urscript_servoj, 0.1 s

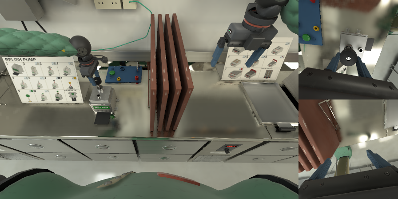R joints 65 60 -45 138 99 -114 75, 508 -269 1346, 0 0 -100, 0 -100 0, 110. L joints 104 59 -123 119 -95 68 144, 650 313 1096, 0 0 -100, -100 9 0, 48. Torso joints 897. Base. Camera 136 2 1646, 58 1 -82, 2 -100 0
servoj([1.1388, 1.0484, -0.7881, 2.4139, 1.7273, -1.9923, 1.3131]) # right
rq_move(0) # right
servoj([1.8073, 1.0309, -2.1445, 2.0850, -1.6598, 1.1864, 2.5184]) # left
rq_move(144) # left
set_torso([0.897])
set_base([0.000, 0.000, 0.0000])

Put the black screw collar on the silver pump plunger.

servoj([1.1429, 1.0474, -0.7865, 2.4130, 1.7325, -1.9950, 1.3152]) # right
servoj([1.8097, 1.0268, -2.1577, 2.0840, -1.6634, 1.1757, 2.5212]) # left
rq_move(157) # left
set_torso([0.894])
set_base([0.000, 0.000, -0.0002])
